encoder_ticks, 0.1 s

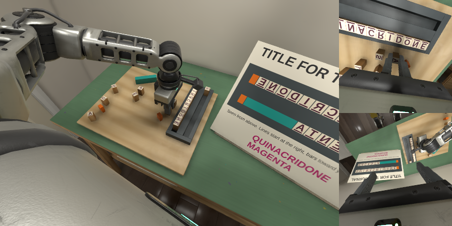R joints 142 0 -112 64 -35 98 -123, 402 28 463, 0 0 -100, 0 100 0, 110. L joints 71 53 -91 107 74 -78 153, 405 225 45, 0 0 -100, -99 -11 0, 17. Torso joints 431. Base. Head 32 53. Camera 103 39 495, 51 31 -80, 52 -85 0
3662,2048,776,2773,1645,3165,652,110,2854,2650,1009,3271,2886,1161,3786,17,431,0,0,2048,2407,2655

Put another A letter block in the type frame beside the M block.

3662,2048,776,2773,1645,3165,652,110,2857,2652,1011,3275,2890,1156,3787,10,431,0,0,2048,2406,2655
